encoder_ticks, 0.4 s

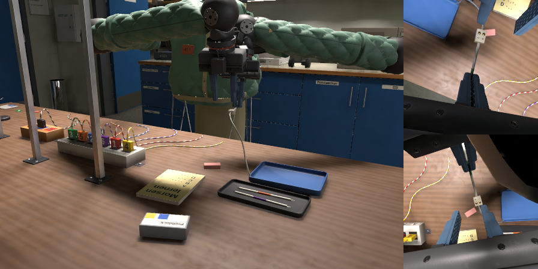R joints 90 -8 -83 72 -79 100 -105, 691 346 191, -25 -2 -97, -10 99 0, 38. L joints 69 72 -64 134 75 -93 67, 597 351 155, 26 4 -96, 14 -99 0, 3. Torso joints 552. Camera 1497 659 347, -87 -41 -29, -43 91 0
3068,1962,1108,2862,1151,3191,856,38,2835,2872,1320,3578,2902,990,2810,3,552

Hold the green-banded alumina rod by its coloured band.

3067,1956,1106,2857,1150,3190,857,38,2834,2870,1323,3580,2906,1000,2788,0,552
